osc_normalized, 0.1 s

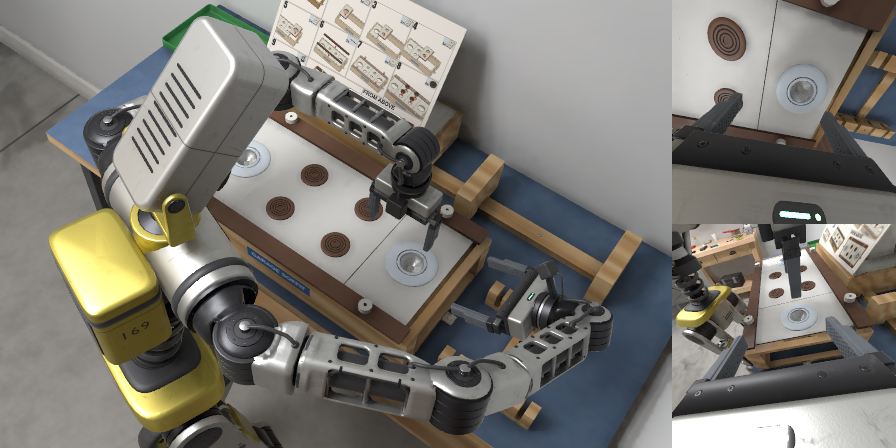R 470 -263 1056, -30 88 -37, 94 33 1, 110. L 440 -84 1040, -3 -1 -100, 34 -94 0, 110. Base. Camera -150 -693 2208, 34 47 -81, 84 -55 3

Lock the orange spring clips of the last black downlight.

[0.000, 0.000, 0.000, 0.000, 0.000, 0.000, -1.00, -0.042, 0.117, 0.068, 0.000, 0.000, 0.000, -1.00, 0.000, 0.000, 0.000]
